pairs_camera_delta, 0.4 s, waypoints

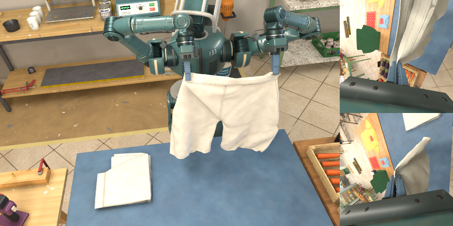R 70 -138 1113, 9 98 18, -1 -18 98, 4. L 409 -164 1112, 8 98 19, -1 -19 98, 3. Base. Camera 1289, -6 -70 -72

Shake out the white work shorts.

R: position x=-1 y=+0 z=+1 rotation rx=-0.1 ry=+0.0 rz=+0.1 grip=+2 | L: position x=+0 y=+0 z=+0 rotation rx=+0.0 ry=+0.0 rz=-0.1 grip=+2 | base forward=+0 left=+0 turn_left=+0.0
